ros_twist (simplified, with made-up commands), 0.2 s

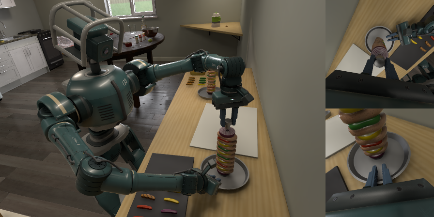R 536 97 21, 11 80 -60, 99 -14 0, 14. L 544 162 266, 1 -1 -100, -69 -72 0, 29. Base. Camera 780 -455 704, -58 65 -50, 78 62 -9

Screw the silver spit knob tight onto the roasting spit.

right_twist: {linear: {x: 0.000, y: 0.000, z: 0.000}, angular: {x: 0.00, y: 0.00, z: 0.00}}
right_gripper: {position: 0.014}
left_twist: {linear: {x: -0.002, y: 0.000, z: 0.000}, angular: {x: 0.03, y: 0.01, z: -1.99}}
left_gripper: {position: 0.027}
cmd_vel: {linear: {x: 0.000, y: 0.000}, angular: {z: 0.00}}
